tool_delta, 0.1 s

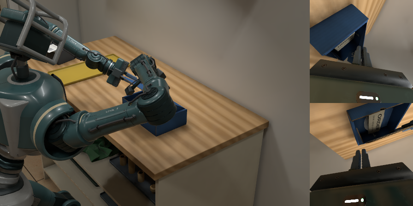R 25 778 1431, 33 78 53, -64 -22 73, 5. L -67 844 1640, 89 41 -21, 46 -83 32, 5. Base. Camera 964, 0 50 87, 100 0 0

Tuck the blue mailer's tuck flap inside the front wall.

R494544491491529503495 L500497500498499500495 B500500500
